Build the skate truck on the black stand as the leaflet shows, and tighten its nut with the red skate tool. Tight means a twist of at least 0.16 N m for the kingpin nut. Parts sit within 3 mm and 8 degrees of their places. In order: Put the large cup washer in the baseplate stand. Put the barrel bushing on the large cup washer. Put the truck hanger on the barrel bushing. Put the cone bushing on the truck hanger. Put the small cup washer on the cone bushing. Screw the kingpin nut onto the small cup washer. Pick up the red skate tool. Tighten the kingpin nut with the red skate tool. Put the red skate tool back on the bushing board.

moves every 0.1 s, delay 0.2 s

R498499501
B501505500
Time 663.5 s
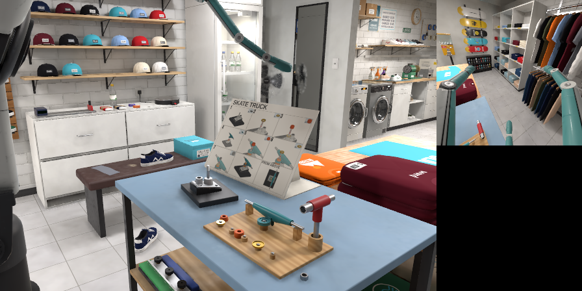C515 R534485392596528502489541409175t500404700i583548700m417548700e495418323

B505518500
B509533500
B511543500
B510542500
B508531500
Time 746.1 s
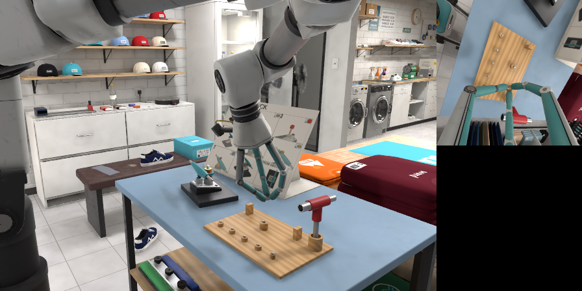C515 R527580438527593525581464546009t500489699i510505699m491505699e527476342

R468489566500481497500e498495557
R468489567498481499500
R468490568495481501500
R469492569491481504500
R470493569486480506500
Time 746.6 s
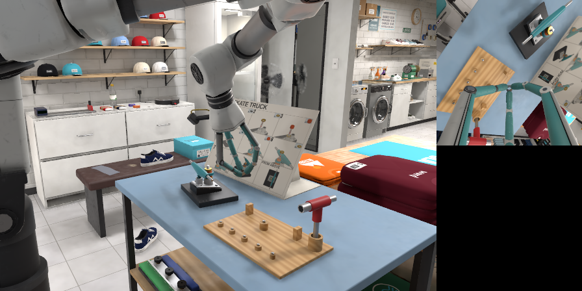C515 R515575465525591533564458565009t500489699i510505699m491505699e527473366

R470493571483480507500
R469494572481480508500
R469496570480481509500
R470499566481482509500
R475504553485486507500
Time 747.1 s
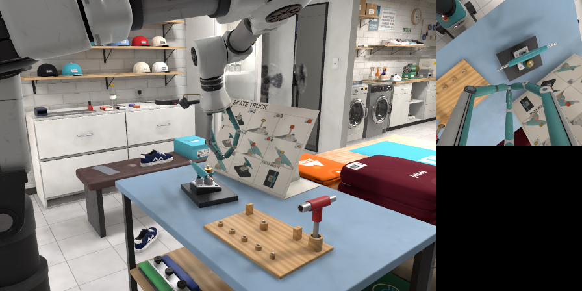C515 R502573492511597520546477586009t500489699i510505699m491505699e519477397

R482509534491491504500
R491511516496495502500
R497508505
hold
hold
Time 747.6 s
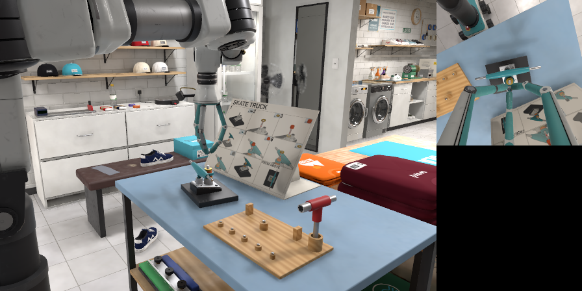C515 R492575511499600500530500595009t500489699i510505699m491505699e503488422

hold
R498499500500500499500
hold
hold
R499503500
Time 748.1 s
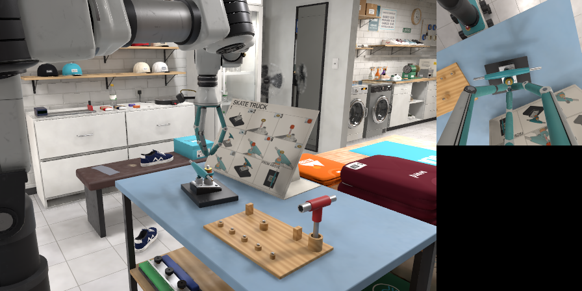C515 R492577511499600500530500595009t500489699i510505699m491505699e502489423

R499508500
R499516499
R499520500
R499519500
R499515500
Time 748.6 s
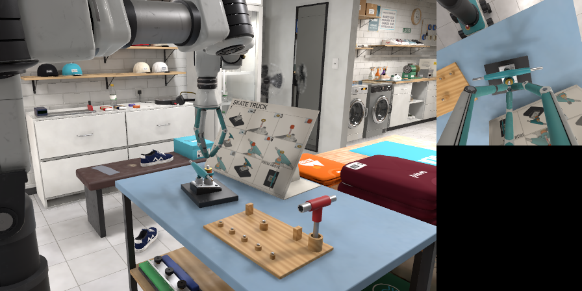C515 R492579511500600500530500595009t500489699i510505699m491505699e502490423

R499511500
R499509500
R499507500
R499506500
hold
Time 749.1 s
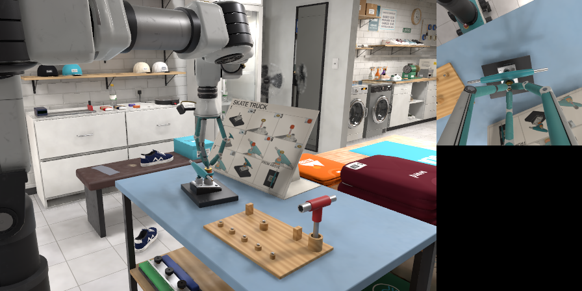C515 R492585511500600500530500595009t500489699i510505699m491505699e502493424

Ri486493495m512493495
hold
hold
R499500500500512500500
R499500500500525500500
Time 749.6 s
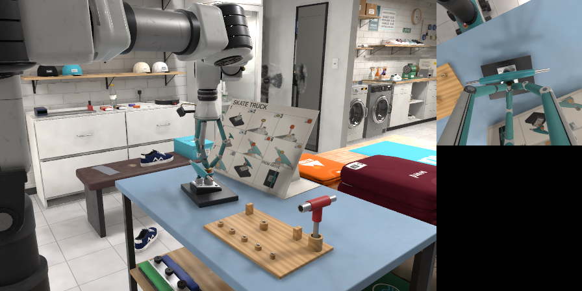C515 R492587511500600500530500595009t500489699i510505699m491505699e502494424

R499500500500544500500e498496503
R499500500500558500500
R499500500500568500500
R499500500500572500500
R499500500500574500500
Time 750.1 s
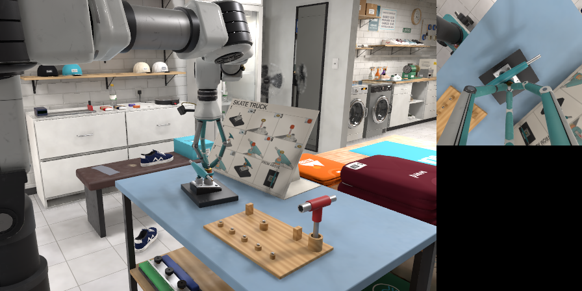C515 R492587511500600500570500571009t500489699i510505699m491506699e502493424

R499500500500574500500
R499500500500574500500
R499500500500573500500
R499500500500574500500
R499500500500574500500
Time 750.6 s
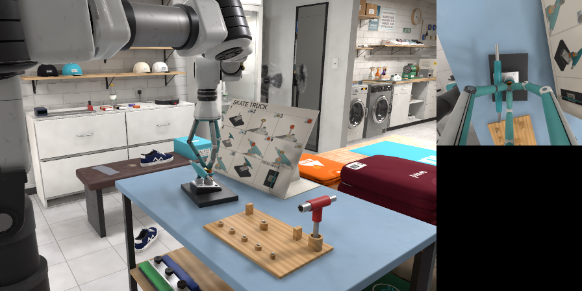C515 R492587511500600500597500477009t500489699i510505699m491505699e501491424

R499500500500574500500
R499500500500573500500
R499500500500573500500
R499500500500573500500
R499500500499574500500
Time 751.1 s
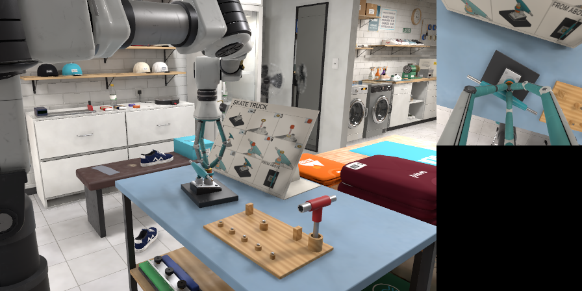C515 R492587511500600500531500405009t500489699i510505699m491505699e501490425

R499500500499574500500
R499500500500574500500e494489505
R499500500500573499500
R499500500500573499500
R499500500500574500500t500508498m513492495e498501502
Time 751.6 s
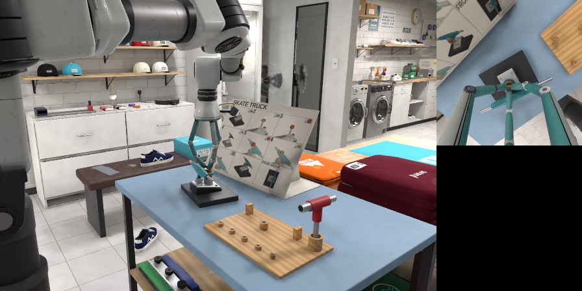C515 R492587511500600500435500424009t500489699i510505699m491505699e500488425

R499500500500574500500
R499500500500574500500
R499500500500573500500e500503500
R499500500500573500500t500507498i488494495m511492495
R499500499500573500500t500506498i489494496m510493496
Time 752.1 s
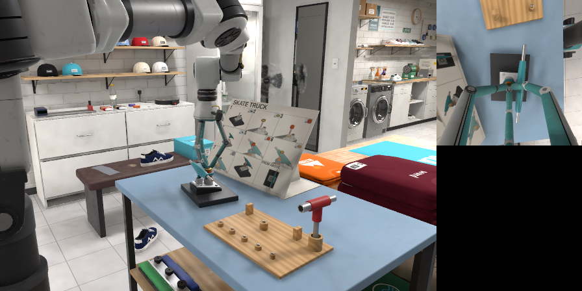C515 R492587511500600500401500516009t500489699i510505699m491506699e498485426

R499500500500572500500i490495496m509494496
R499500500500562500500
R499500500500550500500t500505498
R499500500500531500500t500506498
R499500500500516500500
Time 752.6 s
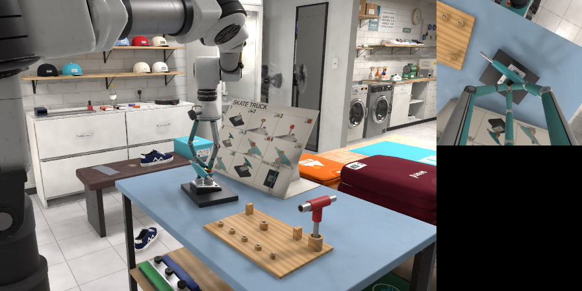C515 R492587511500600500457500590010t500489699i510505699m491505699e498484427

Rt500508497i487493494m512492495
Rt500509497i486493494m513492495
hold
Rt500511497i484491494m515490494
Rt500505498i492496497m508495497
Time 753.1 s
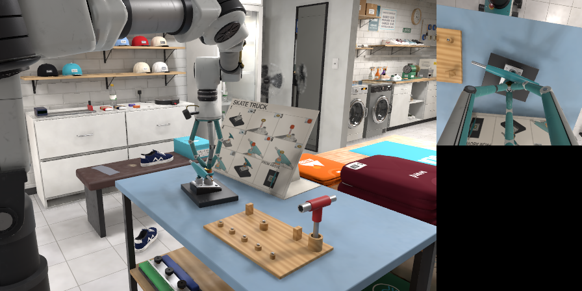C515 R492587511500600500477500597009t500489699i510505698m491505699e498483427

Rt500499500i500500501m500500501
Ri501501500m499501500
Rt500498500i501501500m498501500
Rt500498500i501501499m498501499
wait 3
Rt500499500i501500500m499501500
Ri501501501m498501501
Rt500499501
Rt500499501i501501501
hold
hold
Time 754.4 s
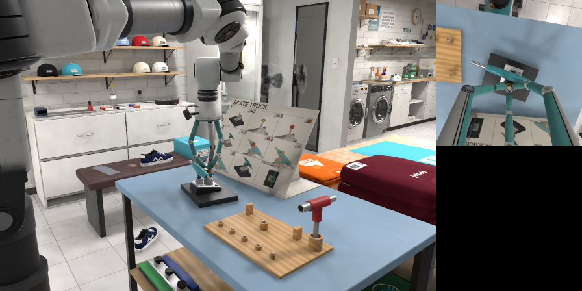C515 R492587511500600500476500597019t500484700i514508699m486508699e498483427

R498492500t500497500i502501500m498501500
R499484499500499500500t500492500i507504500m493504500
R502470494501494497500t500487500i512507500m488507500
R507460486503485494500t500484500i514508500m485508500
R515461473505471488500t500483500i515509500m485509500
R523469460507458483500t500483500i515509500m485509500
R528479451508449480500m490506500
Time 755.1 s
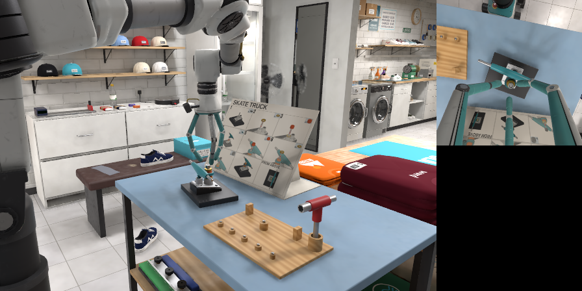C515 R493580510502600501470499596046t500470700i525514700m475515700e499477424

R531484448508445479500
R532487447506443479500
R533489447503443479500
R533491447499443479500
R534493448494443479500e526500428
